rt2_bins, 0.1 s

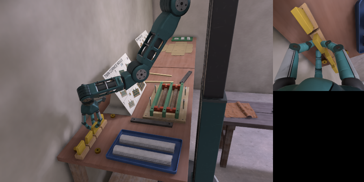R 481 213 64, 0 0 -100, -49 87 0, 21, tips 0 -20 153, 14 8 154, -18 10 153. Base. Camera -6 945 701, 26 -84 -47, -96 -26 -8

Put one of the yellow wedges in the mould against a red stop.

0 128 128 134 128 128 128 245 128 128 128 128 128 128 128 128 128 128 128 128
